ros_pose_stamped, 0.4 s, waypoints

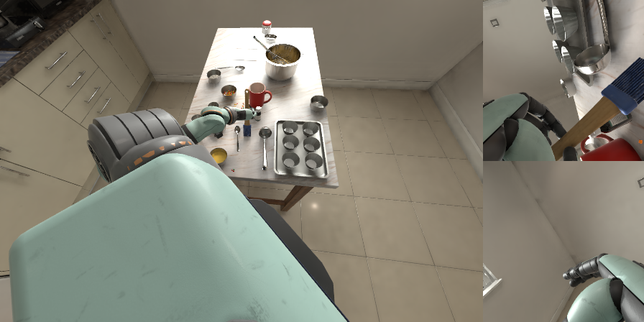R 495 54 1396, 50 83 -25, 85 -53 -8, 81, tips 13 -10 103, 18 89 104, 3 90 105. L 376 445 912, 63 60 -50, -70 71 -3, 6, tips 15 -26 90, 15 -51 92, 5 -37 54. Head 52 60. Camera 65 54 1415, 25 39 -89, 78 -62 -5
right_pose: {position: {x: 0.4953, y: 0.0542, z: 1.3958}, orientation: {x: -0.704, y: -0.363, z: -0.519, w: 0.322}}
right_gripper: {position: 0.0806}
right_thumb: {thumb_x: 0.0126, thumb_y: -0.0103, thumb_z: 0.1033}
right_index: {index_x: 0.0178, index_y: 0.0890, index_z: 0.1043}
right_middle: {middle_x: 0.0034, middle_y: 0.0896, middle_z: 0.1053}
left_pose: {position: {x: 0.3759, y: 0.4449, z: 0.9117}, orientation: {x: -0.337, y: 0.797, z: 0.177, w: 0.469}}
left_gripper: {position: 0.0055}
left_thumb: {thumb_x: 0.0148, thumb_y: -0.0258, thumb_z: 0.0905}
left_index: {index_x: 0.0150, index_y: -0.0506, index_z: 0.0916}
left_middle: {middle_x: 0.0052, middle_y: -0.0373, middle_z: 0.0539}
head: {pan: 0.900, tilt: 1.052}

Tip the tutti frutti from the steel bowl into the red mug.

right_pose: {position: {x: 0.4951, y: 0.0539, z: 1.3958}, orientation: {x: -0.704, y: -0.363, z: -0.519, w: 0.322}}
left_pose: {position: {x: 0.3700, y: 0.4402, z: 0.9269}, orientation: {x: -0.316, y: 0.736, z: 0.220, w: 0.558}}
left_gripper: {position: 0.0000}
left_thumb: {thumb_x: 0.0151, thumb_y: -0.0297, thumb_z: 0.0893}
left_index: {index_x: 0.0159, index_y: -0.0474, index_z: 0.0904}
left_middle: {middle_x: 0.0051, middle_y: -0.0373, middle_z: 0.0538}
head: {pan: 0.899, tilt: 1.050}
